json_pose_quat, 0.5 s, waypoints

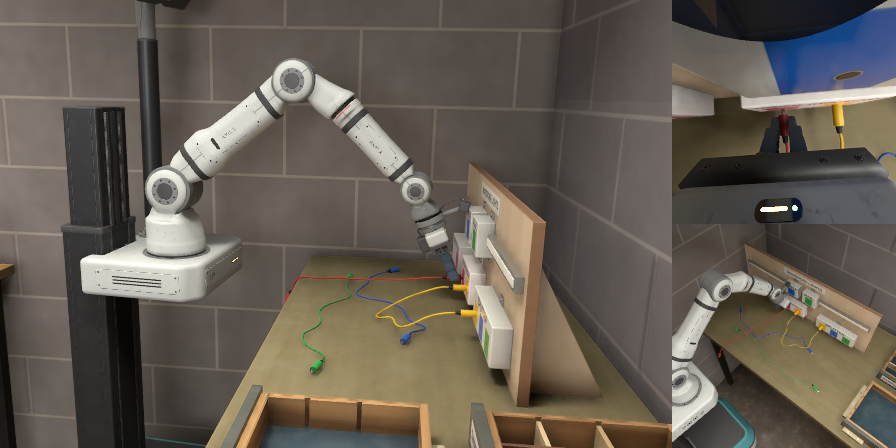R 745 32 68, 42 4 -90, 9 -100 0, 12. Base. Camera 730 -1375 476, -18 96 -21, 98 19 2
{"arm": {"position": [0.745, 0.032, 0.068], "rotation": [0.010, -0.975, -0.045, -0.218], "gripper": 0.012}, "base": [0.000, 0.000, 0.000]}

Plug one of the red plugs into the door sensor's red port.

{"arm": {"position": [0.752, 0.033, 0.068], "rotation": [0.011, -0.975, -0.045, -0.219], "gripper": 0.000}}
